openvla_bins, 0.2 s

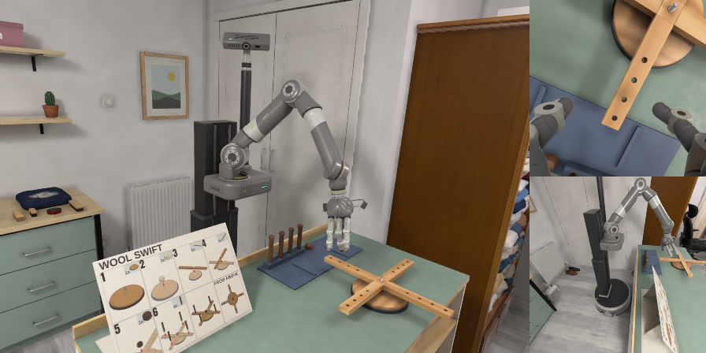R 307 251 1321, 13 99 10, -37 14 -92, 99, tips 0 -67 176, 30 124 157, 0 54 178, -30 124 158. Base. Camera 710, 4 -97 -25

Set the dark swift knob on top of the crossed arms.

117 117 146 123 103 119 134 128 132 128 128 128 128 128 122 128 128 128 128 128 128 128
